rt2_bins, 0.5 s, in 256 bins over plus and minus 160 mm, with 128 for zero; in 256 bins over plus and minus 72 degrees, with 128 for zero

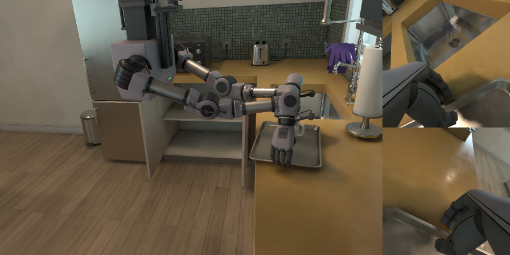R 673 -192 941, 8 20 -98, -12 -97 -21, 26, tips 15 26 124, 22 67 125, 5 67 126, -13 68 122, -33 68 109. L 674 190 940, 7 -20 -98, 11 -97 20, 27, tips 15 -26 124, 22 -68 126, 5 -67 125, -13 -68 122, -33 -68 109. Base. Camera 704 -1210 1528, -35 84 -41, 93 36 -6

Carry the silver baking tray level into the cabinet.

0 128 128 119 129 128 128 187 128 128 128 128 128 128 128 128 128 128 128 128 128 128 128 128 128 119 128 128 128 184 128 128 128 128 128 128 128 128 128 128 128 128 128 128 128 128 128 128
